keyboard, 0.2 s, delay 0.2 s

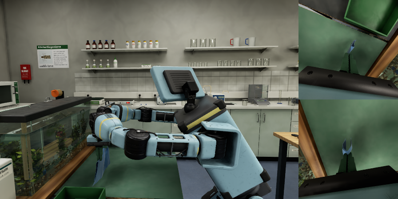R -272 418 1126, 0 100 -1, 100 0 6, 2. L -262 418 954, 0 100 1, -100 0 -7, 2. Base. Camera 579, 0 12 99, 100 1 0

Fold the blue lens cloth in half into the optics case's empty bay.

R> d1 r4 w1 q7 x2 L> d20 r4 w10 q7 x1
